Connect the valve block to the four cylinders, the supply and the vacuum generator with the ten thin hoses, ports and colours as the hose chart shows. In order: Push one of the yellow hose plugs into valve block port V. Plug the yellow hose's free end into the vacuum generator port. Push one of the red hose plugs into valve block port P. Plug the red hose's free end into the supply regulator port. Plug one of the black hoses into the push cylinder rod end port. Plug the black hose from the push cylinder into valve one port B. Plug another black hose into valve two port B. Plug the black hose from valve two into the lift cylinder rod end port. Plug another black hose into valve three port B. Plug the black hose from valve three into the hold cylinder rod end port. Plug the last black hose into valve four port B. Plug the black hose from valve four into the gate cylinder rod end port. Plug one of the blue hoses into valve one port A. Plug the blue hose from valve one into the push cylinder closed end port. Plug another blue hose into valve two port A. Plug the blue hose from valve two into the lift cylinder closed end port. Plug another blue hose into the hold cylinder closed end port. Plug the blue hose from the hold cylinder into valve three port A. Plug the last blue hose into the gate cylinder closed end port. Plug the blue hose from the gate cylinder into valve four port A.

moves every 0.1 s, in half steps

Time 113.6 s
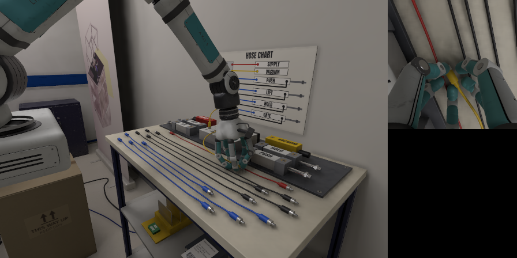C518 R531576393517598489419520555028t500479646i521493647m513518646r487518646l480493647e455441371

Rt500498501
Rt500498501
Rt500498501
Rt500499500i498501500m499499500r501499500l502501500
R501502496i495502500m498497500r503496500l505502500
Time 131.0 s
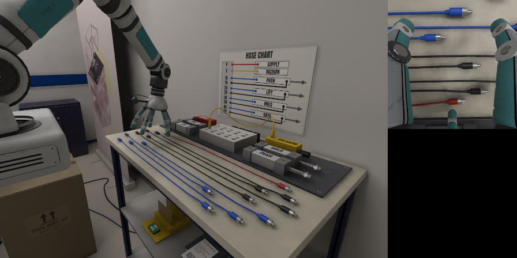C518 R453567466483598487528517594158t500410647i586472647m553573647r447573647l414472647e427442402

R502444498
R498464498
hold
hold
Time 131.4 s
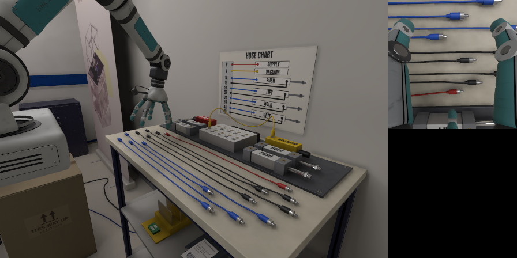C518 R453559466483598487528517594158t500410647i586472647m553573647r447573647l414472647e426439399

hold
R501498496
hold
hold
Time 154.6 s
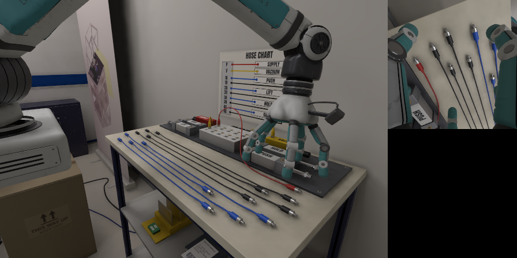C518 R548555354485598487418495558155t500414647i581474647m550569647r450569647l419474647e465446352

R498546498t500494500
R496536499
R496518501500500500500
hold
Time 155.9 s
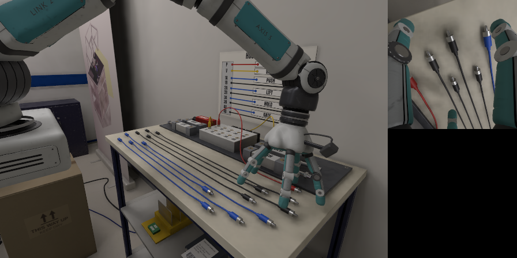C518 R547570354483598487418493557158t500410647i586472647m553573647r447573647l414472647e471455353

R483512490
R485504490
R491496493
R498476498
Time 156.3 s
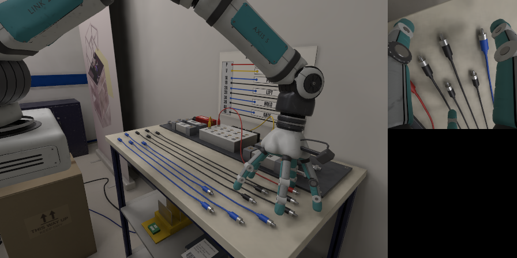C518 R545572352483598487418494557158t500410647i586472647m553573647r447573647l414472647e471454352

R503456505
R503442505
R498444502
R498464500
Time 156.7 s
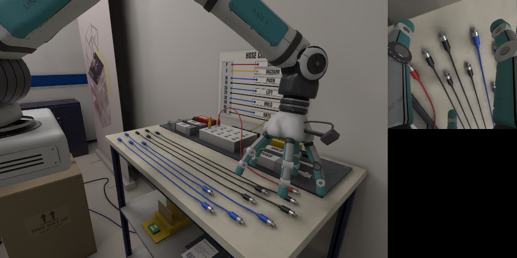C518 R545561352483598487418494557158t500410647i586472647m553573647r447573647l414472647e467449352

R498488500
hold
hold
R498494500t500502500i498500500m499498500r501499500l502501500
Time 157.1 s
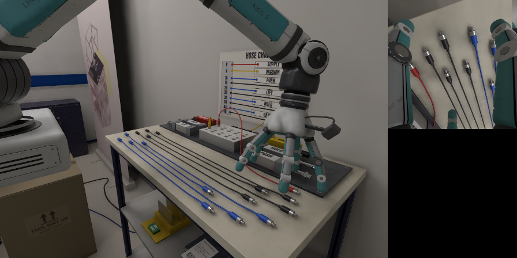C518 R545559353483598487418494557158t500410647i586472647m553573647r447573647l414472647e467449352

R498488500t500506500i495501500m497496500r503496500l505502500
R498486500t500509500i492502500m495493500r505493500l508502500
R498486500t500510499i491503499m494492499r506492499l509503499
R500488502t500508499i491503499m494492499r506492499l509503499
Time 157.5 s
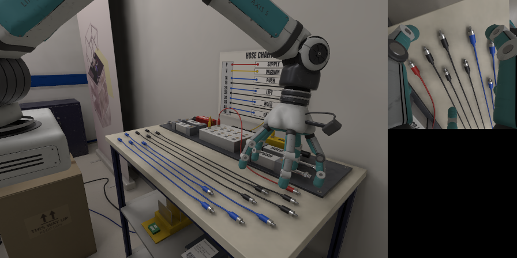C518 R545557353483598487418494557145t500419647i577475647m548565647r452565647l423475647e466448352

R501490504t500507499i491503499m494492499r506492499l509503499
R503492507t500506500i491503500m494492500r506492500l509503500
R505492507t500506500i490503500m494492500r506492500l510503500
R503494507t500507500i490504500m493491500r507491500l511503500
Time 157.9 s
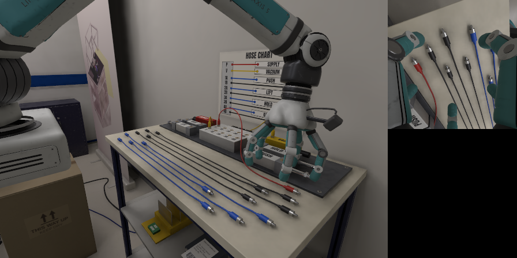C518 R547556354483598487418494557123t500428647i565479647m540555646r460555646l435479646e467448353

R503494508t500507500i489504500m493491500r507491500l511504500
R505494509t500508500i489504500m493491500r507491500l511504500
R505496509t500508500i489504500m493491500r507491500l511504500
R503496508t500508500i489503500m493491500r507491500l511503500
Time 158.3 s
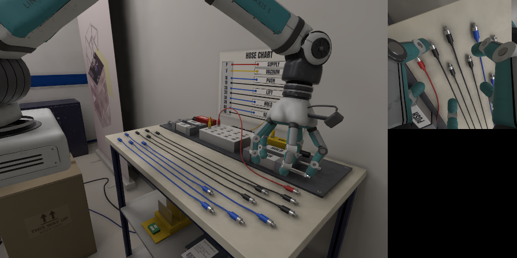C518 R548555356483598487418494557098t500438647i552483647m532544646r468544646l448483646e467449354

R503496508t500508500i489503500m493491500r507490500l511503500
R505498509t500509500i489503500m493490500r507490500l511503500
R505498509t500510500i489504500m493490500r507490500l511504500
R505498509t500511500i489504500m493490500r507491500l511504500
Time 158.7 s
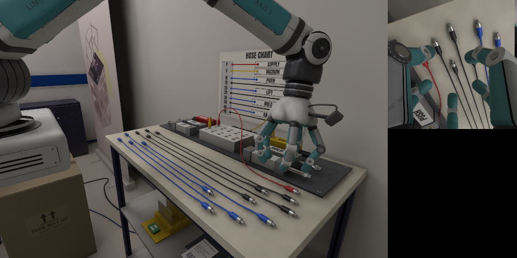C518 R549555358483598487418494557075t500448647i541487647m524534647r476534647l460487646e468450355

R505496507t500511500i489504500m493491500r506491500l511504500
R505496507t500511500i489504500m493491500r507491500l511504500
R503498508t500510500i489504500m493491500r507490500l511504500
R503498508t500510500i494502500m497495500r503496500l505502500
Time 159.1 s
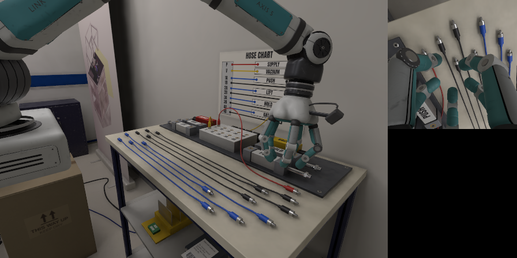C518 R551554360483598487418494557044t500463647i526492647m515522647r484522647l474492647e469452355

R505498509t500511500i495501500m497496500r503496500l505501500
R505498509500502498500t500511500
R503500507501502496500t500502499i495502498m497496498r503495498l505501498
R503498507501504494500t500504498i491503496m495492496r505492496l509503496
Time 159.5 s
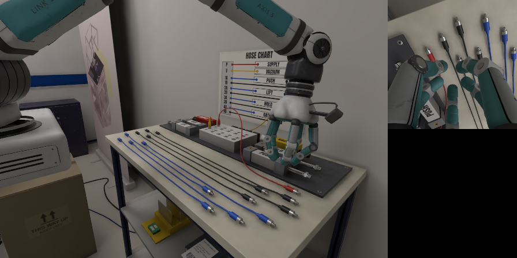C518 R552555362484598487419495558029t500475647i521493647m512518647r487518647l479493646e469452356

R503498508501506492500t500503500i500501500m501500500r499500500l500501500
R505500509501506492500t500502500i499500500m500499500r500499500l501500500
R503500508499506492500t500504498i496501498m498497498r502497498l504501498
R503502508499508490500t500501500i503499501m501502501r499502501l497499501
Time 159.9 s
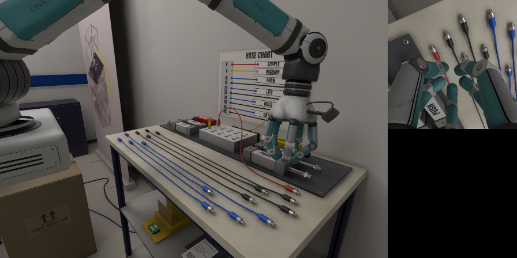C518 R554555364489599488421499561022t500478645i517495645m511514645r489514645l483494645e468451357

R503502508499508490500
R503500507499508490500t500499502m503504502
R503502507500508488500r499502501
R503504507500508488500
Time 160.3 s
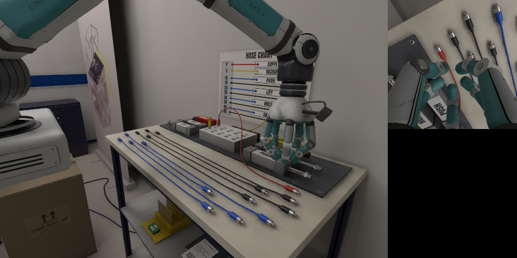C518 R555556365497599488425506566027t500478647i520494646m513517646r488517646l480493646e467449357

R501504506500508488500
R501504506499508490500
R501506506499508490500
R501508504499508490500
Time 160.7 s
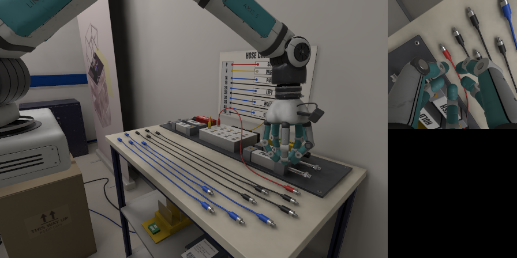C518 R556557367504599487430512571027t500478647i521493646m513518646r488517646l479493646e465447358

R501508504497508490500
R499508504497508490500
R500508502499508492500
R498508500499506494500
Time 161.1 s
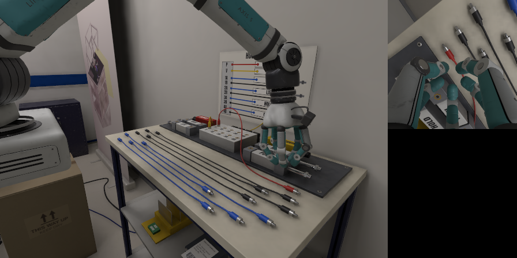C518 R557560368510598485436517575027t500478647i521493646m513518646r488517646l479493646e464446359

R500508502499504494500
R498508502499504496500
R498508500
R498510500500500498500
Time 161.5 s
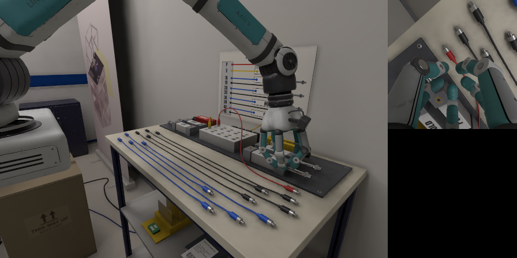C518 R557562368512598484439520576027t500478647i521493646m513518646r488517646l479493646e464447360

R498510500
R498508500
R498508500
R498510498
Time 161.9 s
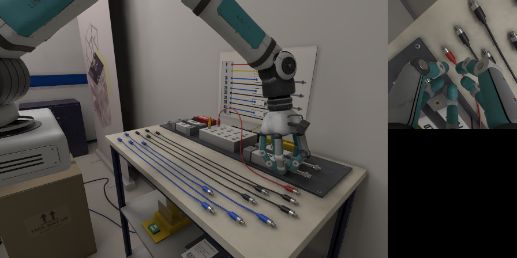C518 R557564368513598484439520576027t500478647i521493646m513518646r488517646l479493646e465447360

R498510498
hold
hold
hold
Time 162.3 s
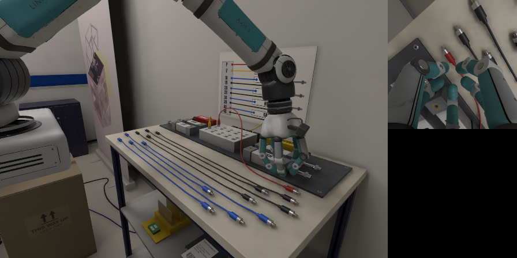C518 R557566368513598484439520576027t500478647i521493646m513518646r488517646l479493646e465448360

R504506488
R509516479500502500500
R511526477
R508530483500502500500
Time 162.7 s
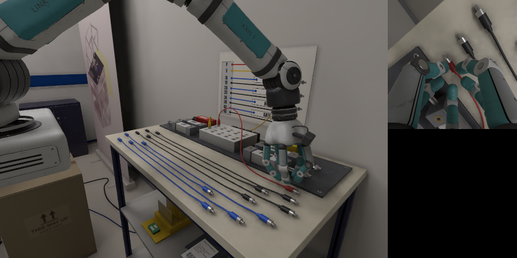C518 R559571364512598484439520577027t500478647i521493646m513518646r488517646l479493646e468451359

R503528490
R499522496
R498516498
R498510500
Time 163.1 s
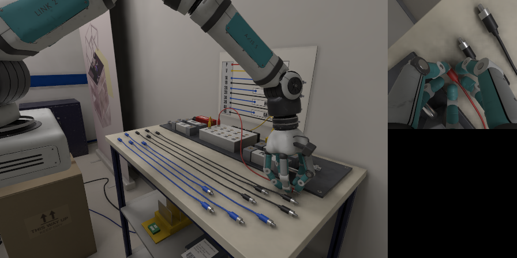C518 R560575363513598484440520577027t500478647i521493646m513518646r488517646l479493646e470454359

R498504500
hold
R498502498
R501502494
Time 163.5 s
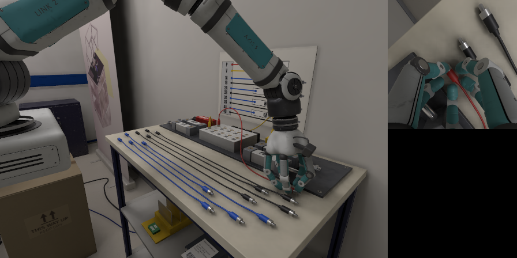C518 R560576363513598484440520577027t500479646i521493646m513518646r488517646l479493646e470454359

R503500492
R503500492t500501500i499500500m499499500r501499500l501500500
R501500494t500505500i495501500m497496500r503496500l504501500
R501500496t500499500
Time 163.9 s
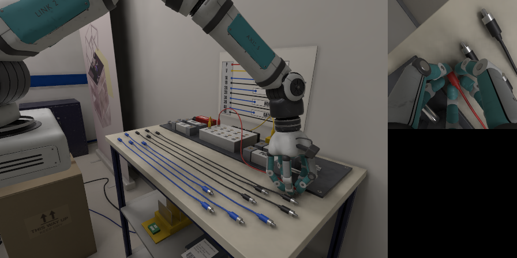C518 R561576362513598484440520577022t500481646i518494647m512516647r489516647l481494646e471455358

Rt500498500i495502500m497496500r503496500l504501500
R500500498i495502500m500500499r500500499l504501500
R501498496i495502500m501501500l504502501
Ri495502500l504502500
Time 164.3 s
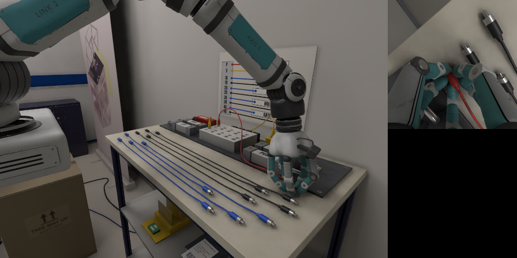C518 R561576361513598484440520577023t500479646i513496647m511515646r489515646l485495647e471455358

Ri494502499l505502499
R498496498i498500499m499499500l502500499
R498490498t500503499i494501496m496495498r503496498l506502497
R500484500t500505498i491502494m495493496r505493496l509502495
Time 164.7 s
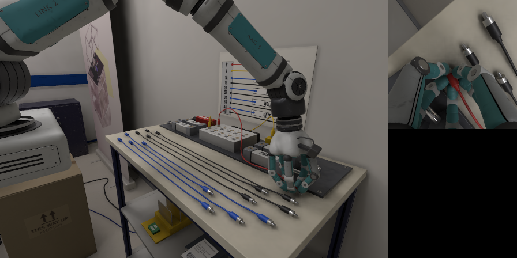C518 R561575361513598484440520577022t500479646i512497647m510514646r489515646l486496647e471455358

R498480500
R498478500
R498484500m497497498
Rr503497498l509503495
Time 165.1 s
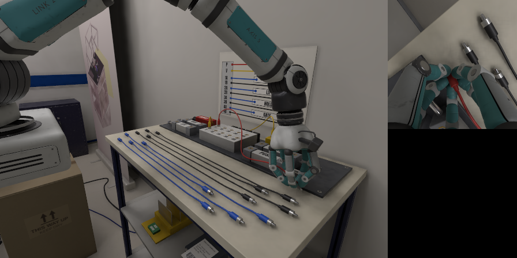C518 R561572361513598484440520577016t500483645i511496646m509511645r490513645l487496647e470453357

Rt500501500
Rr504497498
R498496500t500503498i489504493m495495496r506494496l512503493
R493484505t500510494i479507485m489487489r512486489l522506485
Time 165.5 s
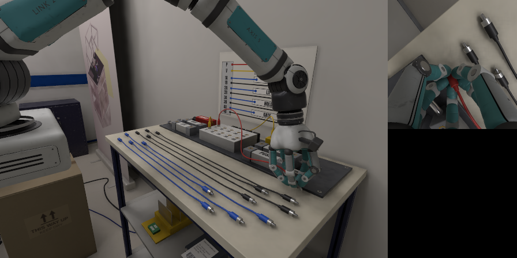C518 R561571361513598484440520577015t500484644i511497646m509511645r491512645l487496647e470453357

R488470510t500518488i469510474m483478479r517477479l532509474
R481450520500502502500i468511472m482478479r518477479l533510472
R475436531502506502500i468511472l533510472
R471424548504510503500t500513492m483481482
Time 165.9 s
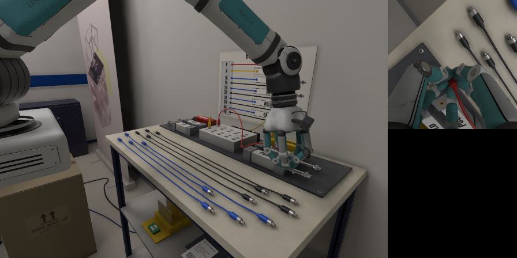C518 R557559367512598485442519579009t500487642i510496645m508508643r492510643l488497646e465447359

R465422564505514505500i469511473r517479481
R466432580507518505500
R469448591509520505500i468512472l534509471
R469466601511522508500
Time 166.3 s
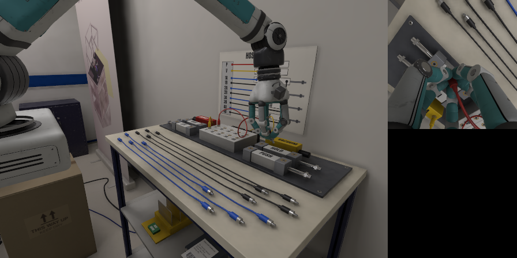C518 R550546386506599489453512588009t500487642i510496645m508508643r492510643l488497646e458441364

R471476605511522508500
R473482605511524506500
R473482605514526504500
R473482605514526504500
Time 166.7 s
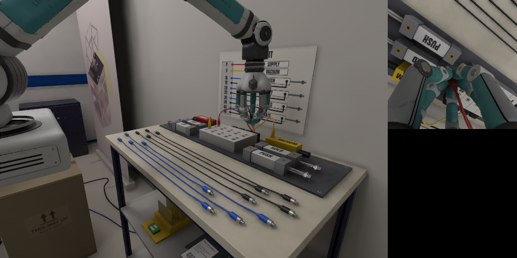C518 R544542410501600497470503596009t500487642i510496645m508509643r492510643l488497646e457443371

R473482605514526504500
R473482605516528504500
R473482603516528502500t500515490i469511474m483479480r517478480l532510474
R473482603516528500500
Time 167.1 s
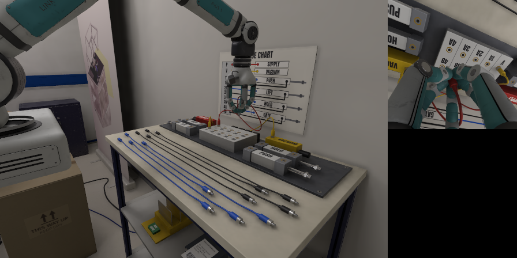C518 R538539434500600508492492599009t500487642i510496645m508508643r492510643l488497646e455445379

R471482605516528500500
R471482605514526500500
R473482603514524500500
R473482603514524500500
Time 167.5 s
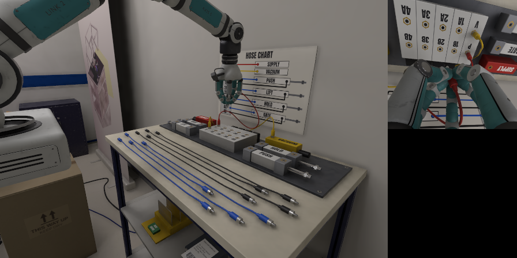C518 R533536456502599517509483598009t500487642i510496645m508508643r492510643l488497646e452447386

R473482603512524498500
R471482605512522498500
R473484603512520498500
R474498599510518497500
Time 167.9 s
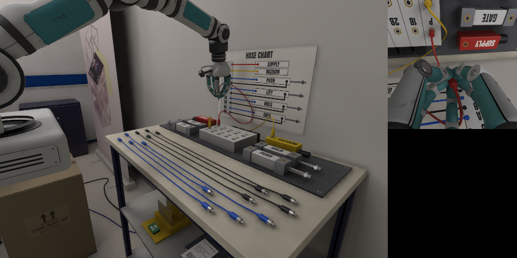C518 R526532483507597525527474593009t500487642i510496645m508508643r492510643l488497646e450452395

R475512589508514497500
R483534562507510497500
R491552535504506499500
R496552512
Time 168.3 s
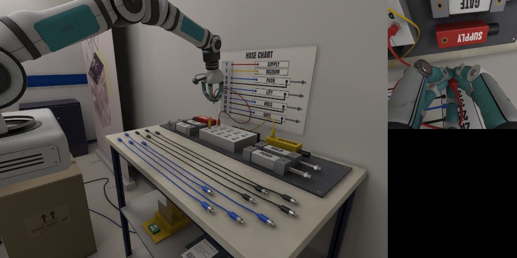C518 R523541495510596527533471590009t500487642i510496645m508508643r492510643l488497646e450460403

R498540500
R499520496
hold
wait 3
R501498496
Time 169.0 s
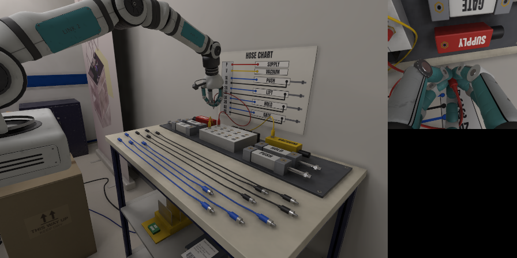C518 R523545495510596528533471590009t500487642i510496645m508508643r492510643l488497646e450462404

R501498494
hold
hold
hold
R493514493512500498500
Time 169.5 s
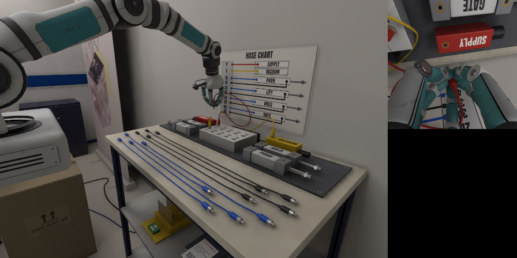C518 R523546495510596528533471590009t500487642i510496645m508508643r492510643l488497646e450462404

R486534488523498495500
R484540484527498496500
R488540484527500496500
R493536489519500497500
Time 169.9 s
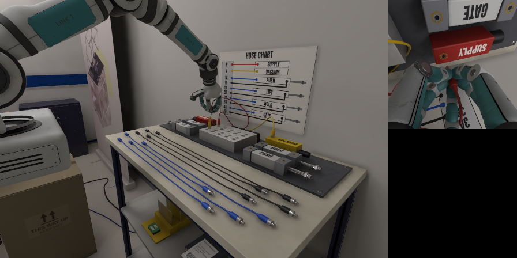C518 R520554493513588545531453583008t500487642i510496645m508508643r492510643l488497646e449454399

R497528493510500497500
R499516496
hold
hold
